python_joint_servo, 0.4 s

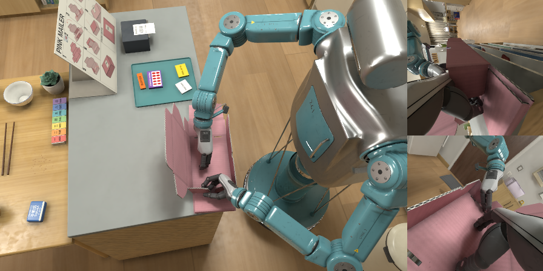R joints 81 29 -95 91 86 -41 -30, 495 -29 838, 13 -1 -99, 8 100 0, 81, tips 15 -1 124, 21 95 125, 5 95 125. L joints 26 38 -40 113 44 -41 -66, 507 116 841, 75 -4 -66, 5 100 0, 0, tips 13 -38 124, 20 -48 123, 3 -54 126. Torso joints 286. Base. Camera 612 422 1907, -11 -44 -89, -98 18 4
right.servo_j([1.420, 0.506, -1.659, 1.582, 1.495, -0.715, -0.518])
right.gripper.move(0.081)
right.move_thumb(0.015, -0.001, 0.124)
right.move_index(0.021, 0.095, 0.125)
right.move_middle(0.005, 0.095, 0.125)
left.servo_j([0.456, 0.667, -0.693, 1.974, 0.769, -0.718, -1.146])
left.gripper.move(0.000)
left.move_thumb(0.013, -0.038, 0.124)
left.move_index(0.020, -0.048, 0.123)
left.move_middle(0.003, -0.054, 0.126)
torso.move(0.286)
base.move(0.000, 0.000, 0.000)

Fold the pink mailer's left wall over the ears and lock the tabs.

right.servo_j([1.421, 0.485, -1.687, 1.560, 1.473, -0.746, -0.506])
right.gripper.move(0.066)
right.move_index(0.023, 0.080, 0.126)
right.move_middle(0.004, 0.096, 0.125)
left.servo_j([0.492, 0.717, -0.717, 1.968, 0.880, -0.681, -1.222])
left.gripper.move(0.003)
left.move_thumb(0.013, -0.035, 0.124)
left.move_index(0.020, -0.051, 0.123)
left.move_middle(0.003, -0.057, 0.127)
base.move(0.000, 0.000, 0.001)
